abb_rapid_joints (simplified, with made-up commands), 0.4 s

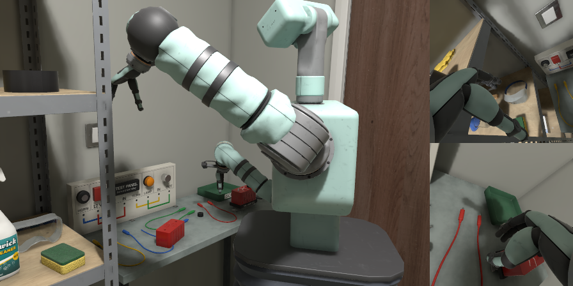R joints 2 17 29 115 30 -124 90, 320 -530 103, 1 1 -100, 21 -98 0, 30, tips 12 18 104, 18 60 105, 4 61 106. L joints 124 38 -85 86 119 -96 105, 488 -22 479, 0 0 -100, -100 0 0, 81, tips 13 10 103, 18 -89 104, 3 -90 105. Torso joints 361. Base. Camera 36 862 564, 21 -96 -18, -98 -22 2
T_ROB_R: MoveAbsJ [2.2,17.4,29.0,115.1,30.1,-123.7,90.1], v10, fine, tool0;
T_ROB_R: g_MoveTo 30.3;
T_ROB_R: Set_thumb [12.1,18.0,104.4];
T_ROB_R: Set_index [18.2,60.5,105.3];
T_ROB_R: Set_middle [3.6,61.4,105.5];
T_ROB_L: MoveAbsJ [124.1,37.8,-85.2,85.9,119.1,-96.2,104.7], v10, fine, tool0;
T_ROB_L: g_MoveTo 80.6;
T_ROB_L: Set_thumb [12.7,10.3,103.3];
T_ROB_L: Set_index [17.8,-89.0,104.3];
T_ROB_L: Set_middle [3.4,-89.5,105.2];
Set_torso [360.8];
Set_base [0.0,0.0,0.0];

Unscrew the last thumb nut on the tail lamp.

T_ROB_R: MoveAbsJ [5.7,16.9,42.3,114.3,28.3,-134.3,97.0], v300, fine, tool0;
T_ROB_R: Set_thumb [12.3,18.2,104.5];
T_ROB_R: Set_index [18.2,60.5,105.2];
T_ROB_R: Set_middle [3.7,61.1,105.5];
T_ROB_L: MoveAbsJ [124.2,37.8,-85.1,85.9,119.2,-96.3,104.7], v10, fine, tool0;
Set_base [0.1,-0.1,0.0];
